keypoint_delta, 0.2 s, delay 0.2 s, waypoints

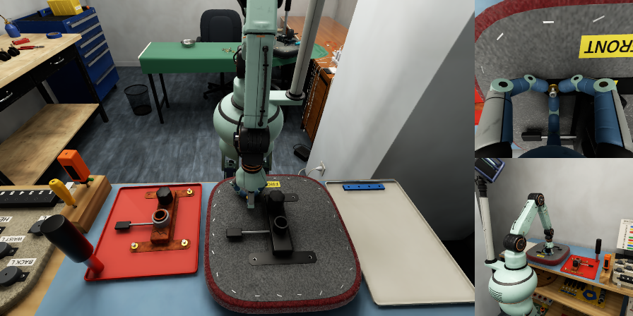R 46 608 456, 0 100 -1, 87 0 -49, 19, tips 0 -18 132, 15 8 131, -15 8 132. Base. Camera 679, 1 68 73, 100 -1 0

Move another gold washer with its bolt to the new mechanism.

R471470510494500502502500498t500499501i502501501m499501501 B500500500
